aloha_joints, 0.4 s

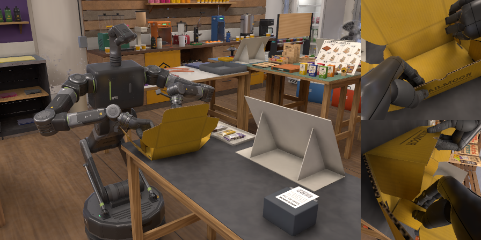R joints 73 44 -71 114 43 -40 -31, 568 -62 70, 81 3 -58, -1 100 3, 0, tips 17 36 125, 26 50 126, 4 50 124, -12 45 115, -28 49 109. L joints 72 47 -63 124 53 -75 71, 473 95 58, -5 -31 -95, -99 11 1, 0, tips 15 -38 124, 20 -50 125, 4 -50 125, -13 -50 122, -28 -50 110. Torso joints 187. Base. Camera 1794 -678 643, -80 50 -32, 53 84 -2
[1.258, 0.820, -1.092, 2.158, 0.919, -1.311, 1.234, 0.00, 0.015, -0.038, 0.124, 0.020, -0.050, 0.125, 0.004, -0.050, 0.125, -0.013, -0.050, 0.122, -0.028, -0.050, 0.110, 1.268, 0.767, -1.231, 1.983, 0.744, -0.699, -0.540, 0.00, 0.017, 0.036, 0.125, 0.026, 0.050, 0.126, 0.004, 0.050, 0.124, -0.012, 0.045, 0.115, -0.028, 0.049, 0.109, 0.187, 0.000, 0.000, 0.000]

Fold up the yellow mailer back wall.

[1.265, 0.816, -1.089, 2.153, 0.928, -1.317, 1.230, 0.00, 0.021, -0.077, 0.103, 0.020, -0.031, 0.115, 0.005, -0.041, 0.119, -0.011, -0.043, 0.119, -0.026, -0.047, 0.109, 1.266, 0.766, -1.226, 1.978, 0.756, -0.684, -0.542, 0.00, 0.019, 0.062, 0.113, 0.019, 0.035, 0.119, 0.004, 0.047, 0.122, -0.012, 0.055, 0.121, -0.028, 0.049, 0.109, 0.185, 0.000, 0.000, 0.000]
